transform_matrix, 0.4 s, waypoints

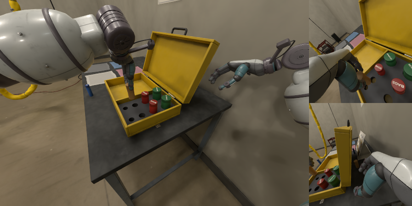R 582 -499 199, 18 68 -71, 97 -26 -1, 58, tips 21 19 153, 30 97 154, 6 97 155. L 733 -97 196, 0 1 -100, -99 10 0, 30, tips 22 -32 153, 30 -81 154, 6 -83 155. Base. Head -22 38. Camera 258 -32 441, 73 -29 -62, -37 -93 0
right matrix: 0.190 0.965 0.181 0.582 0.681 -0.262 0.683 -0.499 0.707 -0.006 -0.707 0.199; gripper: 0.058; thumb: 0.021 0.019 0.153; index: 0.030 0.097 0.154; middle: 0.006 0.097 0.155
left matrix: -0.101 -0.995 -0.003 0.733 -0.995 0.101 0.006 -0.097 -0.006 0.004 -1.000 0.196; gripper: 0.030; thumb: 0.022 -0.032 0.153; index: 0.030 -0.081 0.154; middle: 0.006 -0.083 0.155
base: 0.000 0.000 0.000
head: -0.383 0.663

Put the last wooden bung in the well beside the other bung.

right matrix: 0.084 0.994 0.076 0.636 0.695 -0.113 0.710 -0.495 0.714 -0.007 -0.700 0.161
left matrix: -0.110 -0.994 0.005 0.753 -0.994 0.110 0.003 -0.112 -0.003 -0.005 -1.000 0.174; gripper: 0.015; thumb: 0.023 -0.051 0.148; index: 0.030 -0.069 0.151; middle: 0.006 -0.075 0.152
